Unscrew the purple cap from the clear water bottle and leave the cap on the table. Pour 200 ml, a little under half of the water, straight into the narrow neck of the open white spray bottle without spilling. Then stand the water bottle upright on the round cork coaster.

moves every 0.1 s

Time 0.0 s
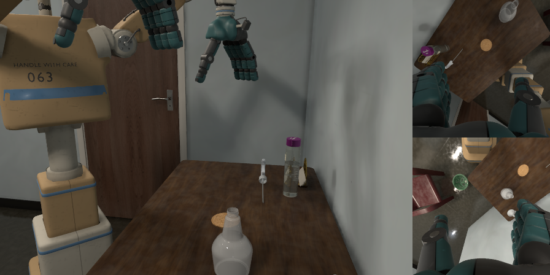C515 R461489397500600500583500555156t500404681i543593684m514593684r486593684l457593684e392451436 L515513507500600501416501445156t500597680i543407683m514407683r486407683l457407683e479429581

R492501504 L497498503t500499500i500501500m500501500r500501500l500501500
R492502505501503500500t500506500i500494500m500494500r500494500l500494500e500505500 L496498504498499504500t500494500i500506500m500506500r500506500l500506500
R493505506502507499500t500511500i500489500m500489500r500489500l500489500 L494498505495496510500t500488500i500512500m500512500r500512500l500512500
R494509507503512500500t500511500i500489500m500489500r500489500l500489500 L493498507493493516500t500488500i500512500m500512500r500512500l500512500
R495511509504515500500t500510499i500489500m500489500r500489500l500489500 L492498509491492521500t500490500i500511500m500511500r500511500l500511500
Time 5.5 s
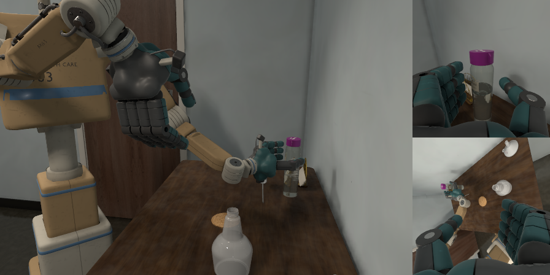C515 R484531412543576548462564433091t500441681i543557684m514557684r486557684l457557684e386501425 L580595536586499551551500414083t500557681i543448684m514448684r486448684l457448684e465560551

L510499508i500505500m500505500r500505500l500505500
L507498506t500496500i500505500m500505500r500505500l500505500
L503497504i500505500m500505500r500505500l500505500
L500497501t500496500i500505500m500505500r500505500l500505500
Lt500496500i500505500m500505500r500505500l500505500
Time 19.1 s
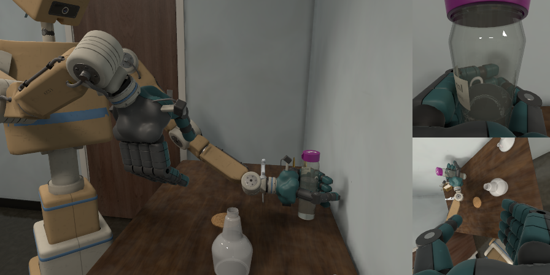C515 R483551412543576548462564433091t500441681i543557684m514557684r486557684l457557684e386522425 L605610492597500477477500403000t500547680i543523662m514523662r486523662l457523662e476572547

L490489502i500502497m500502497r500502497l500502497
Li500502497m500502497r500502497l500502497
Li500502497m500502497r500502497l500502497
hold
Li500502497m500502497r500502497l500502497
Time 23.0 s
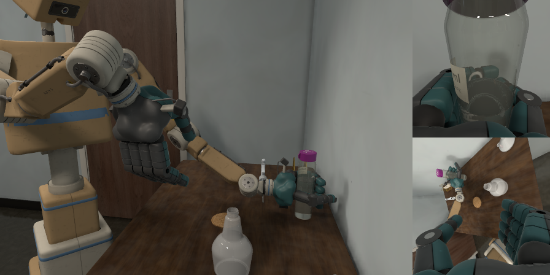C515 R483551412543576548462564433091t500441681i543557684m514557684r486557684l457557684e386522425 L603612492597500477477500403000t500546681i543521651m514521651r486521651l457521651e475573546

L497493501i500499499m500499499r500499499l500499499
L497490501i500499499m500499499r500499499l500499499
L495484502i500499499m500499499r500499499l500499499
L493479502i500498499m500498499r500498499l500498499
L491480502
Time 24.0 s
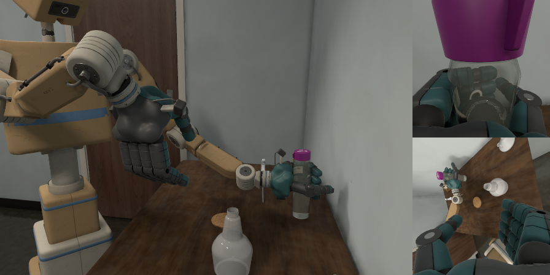C515 R483551412543576548462564433091t500441681i543557684m514557684r486557684l457557684e386522425 L600604493597500477477500403003t500546681i543517649m514517649r486517649l457517649e473574555

Li500499499m500499499r500499499l500499499
Li500498499m500498499r500498499l500498499
hold
hold
Li500499499m500499499r500499499l500499499
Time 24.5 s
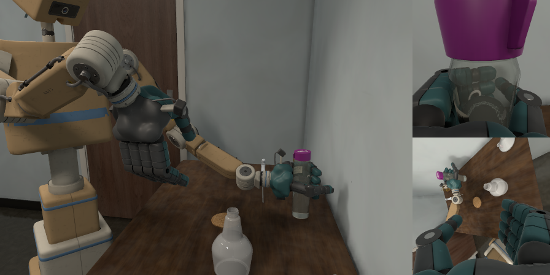C515 R483551412543576548462564433091t500441681i543557684m514557684r486557684l457557684e386522425 L600604493597500477477500403005t500546681i543515648m514515648r486515648l457515648e473574555

Li500499499m500499499r500499499l500499499
Li500499499m500499499r500499499l500499499
Li500499499m500499499r500499499l500499499
Lt500496500i500456534m500456534r500456534l500445537
Lt500502500i500451534m500451534r500451534l500432538
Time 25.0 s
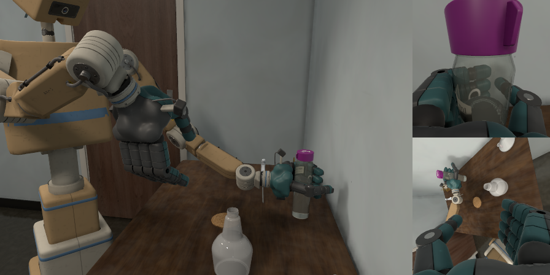C515 R483551412543576548462564433091t500441681i543557684m514557684r486557684l457557684e386522425 L600605493597500477477500403012t500546681i543508655m514508655r486508655l457508655e473574555

Lt500508500i500453526m500453526r500453526l500439530
Lt500511500i500466509m500466509r500466509l500470508
L498496500i500478503m500478503r500478503l500478503
hold
hold
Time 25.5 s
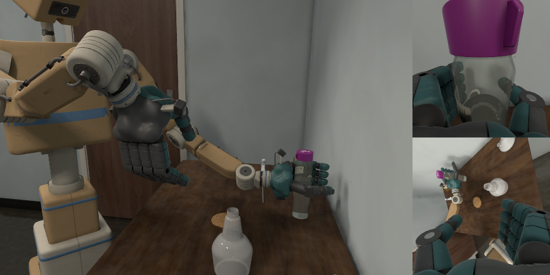C515 R483551412543576548462564433091t500441681i543557684m514557684r486557684l457557684e386522425 L600604493597500477477500403081t500555681i543448683m514448683r486448683l457448683e473574555

hold
L498497501i500499500l500499500
L498499501
L498501500
L498504500
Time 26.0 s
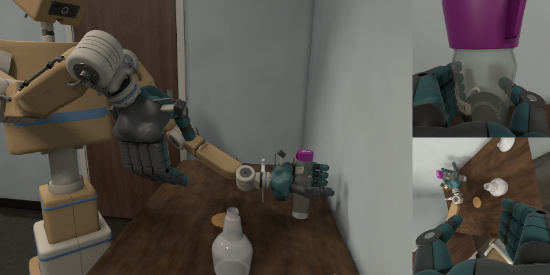C515 R483551412543576548462564433091t500441681i543557684m514557684r486557684l457557684e386522425 L600606493597500477477500403083t500556681i543447683m514447683r486447683l457447683e473574554

L498505500
L497505500
L498505501
L498506501
L498505501
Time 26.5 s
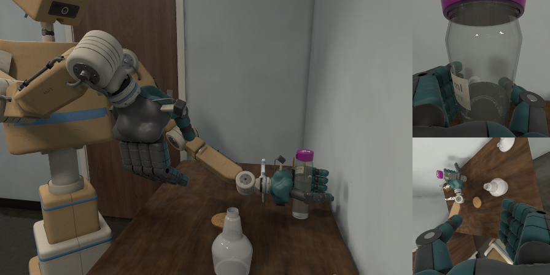C515 R483551412543576548462564433091t500441681i543557684m514557684r486557684l457557684e386522425 L600611492597500477477500403083t500556681i543447683m514447683r486447683l457447683e473574551

L498503500
L498500500
L497498501
hold
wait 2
Lt500498500i500511500m500511500r500511500l500511500
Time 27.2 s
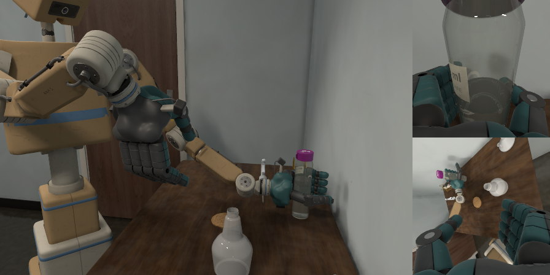C515 R483551412543576548462564433091t500441681i543557684m514557684r486557684l457557684e386522425 L600613493597500477477500403083t500556681i543447683m514447683r486447683l457447683e473574549

Li500506502m500506502r500506502l500506502
Li500513499m500513499r500513499l500513499
Li500513498m500513498r500513498l500513498
Li500513498m500513498r500513498l500513498
Li500513498m500513498r500513498l500513498
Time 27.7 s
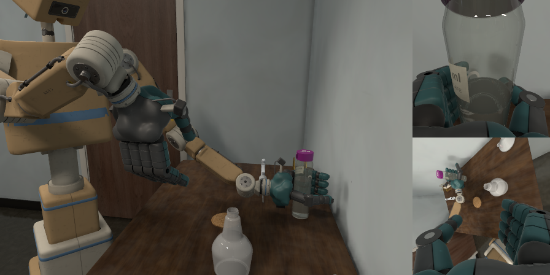C515 R483551412543576548462564433091t500441681i543557684m514557684r486557684l457557684e386522425 L600613493597500477477500403067t500554681i543462683m514462683r486462683l457462683e473574549

Li500513497m500513497r500513497l500513497
Li500512497m500512497r500512497l500512497
Li500512496m500512496r500512496l500512496
Li500512496m500512496r500512496l500512496
Li500512496m500512496r500512496l500512496
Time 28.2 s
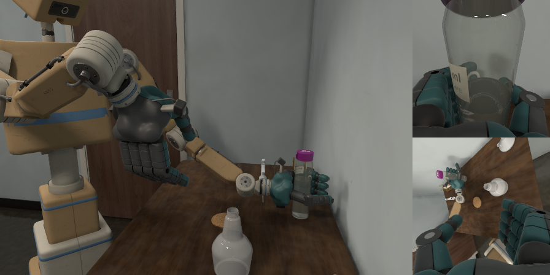C515 R483551412543576548462564433091t500441681i543557684m514557684r486557684l457557684e386522425 L600613493597500477477500403047t500554681i543482678m514482678r486482678l457482678e473574549

Li500512495m500512495r500512495l500512495
Li500511495m500511495r500511495l500511495
R497495503 Li500511494m500511494r500511494l500511494
R497492503 Li500511494m500511494r500511494l500511494
R497489504499500499500 Li500511494m500511494r500511494l500511494
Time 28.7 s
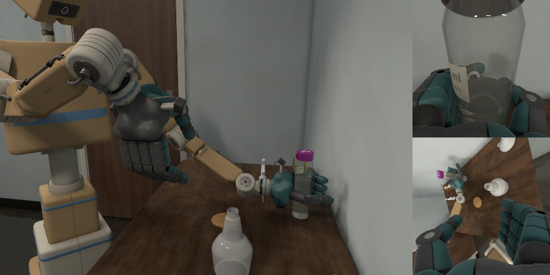C515 R483549412543576548462564433091t500441681i543557684m514557684r486557684l457557684e387522425 L600613493597500477477500403030t500554681i543499670m514499670r486499670l457499670e473574549

R498487504 Li500510493m500510493r500510493l500510493
R498486504499501499500 Li500510493m500510493r500510493l500510493
R498486503499501499500 Li500510493m500510493r500510493l500510493
R498487504499500499500 Li500509492m500509492r500509492l500509492
R498486504499500499500 Li500509492m500509492r500509492l500509492
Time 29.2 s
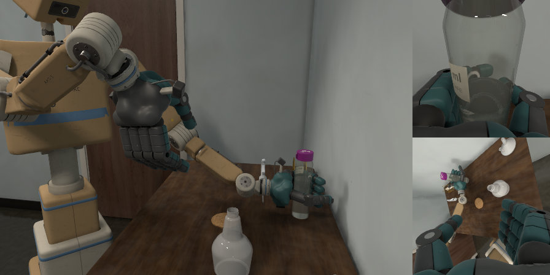C515 R484543414545577546462563432091t500441681i543557684m514557684r486557684l457557684e387521425 L600613493597500477477500403015t500554681i543514660m514514660r486514660l457514660e473574549

R498487504 Li500509492m500509492r500509492l500509492
R498487504500500499500 Li500508492m500508492r500508492l500508492
R498487503499501498500 Li500508491m500508491r500508491l500508491
R498487503 Li500508491m500508491r500508491l500508491
R498487504499500499500 Li500507491m500507491r500507491l500507491
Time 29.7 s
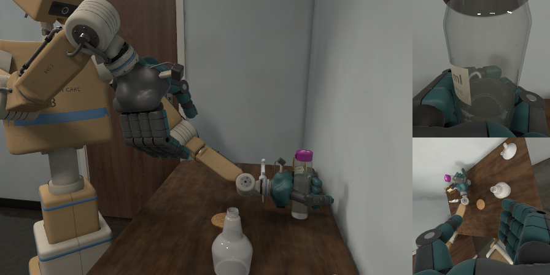C515 R484537415547577544462562431091t500441681i543557684m514557684r486557684l457557684e387520425 L600613493597500477477500403003t500554681i543526648m514526648r486526648l457526648e473574549

R498486504499500499500 Lt500498500i500507491m500507491r500507491l500507491
R498488504 Li500506491m500506491r500506491l500506491
R498489503500500499500 Lt500497500i500505492m500505492r500505492l500505492
R497491502 Lt500497499
R497493502499500499500 Lt500498499
